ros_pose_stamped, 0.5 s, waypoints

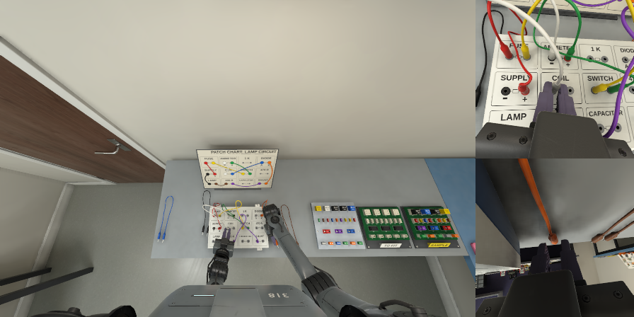R 107 -216 30, -71 -24 -66, 32 -95 0, 20. L 159 56 83, 69 -11 -72, -16 -99 0, 10. Base. Head 0 69. Camera 216 0 1016, 36 0 -93, 0 -100 0
right_pose: {position: {x: 0.1073, y: -0.2162, z: 0.0298}, orientation: {x: 0.900, y: 0.150, z: -0.404, w: 0.067}}
right_gripper: {position: 0.0203}
left_pose: {position: {x: 0.1591, y: 0.0561, z: 0.0830}, orientation: {x: 0.923, y: -0.077, z: 0.376, w: 0.031}}
left_gripper: {position: 0.0102}
base: {forward: 0.0000, left: 0.0000, turn_left: 0.000}
head: {pan: -0.001, tilt: 1.200}

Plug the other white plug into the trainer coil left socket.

right_pose: {position: {x: 0.1051, y: -0.2167, z: 0.0183}, orientation: {x: 0.898, y: 0.149, z: -0.408, w: 0.066}}
left_pose: {position: {x: 0.1593, y: 0.0564, z: 0.0761}, orientation: {x: 0.923, y: -0.077, z: 0.377, w: 0.031}}
left_gripper: {position: 0.0001}
